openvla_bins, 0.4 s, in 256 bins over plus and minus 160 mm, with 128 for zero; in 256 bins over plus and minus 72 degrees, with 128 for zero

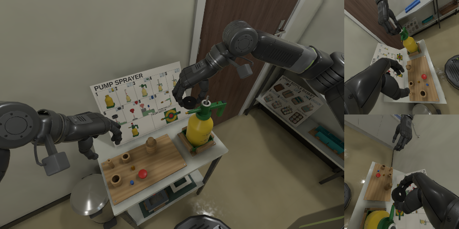R 58 -44 539, -4 65 76, -99 8 -12, 38, tips 15 20 124, 24 73 126, 6 73 125, -10 43 56, -22 41 51. L -179 87 444, -2 65 76, -65 57 -50, 49, tips 15 -15 124, 24 -79 125, 6 -79 126, -10 -40 66, -22 -39 60. Base. Camera 703, 3 -64 -76

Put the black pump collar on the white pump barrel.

176 102 155 129 107 103 62 128 128 128 128 128 128 128 128 128 128 128 128 128 128 128 129 128 128 128 128 128 129 128 128 128 128 128 128 128 128 128 128 128 128 128 128 128 128 128 128
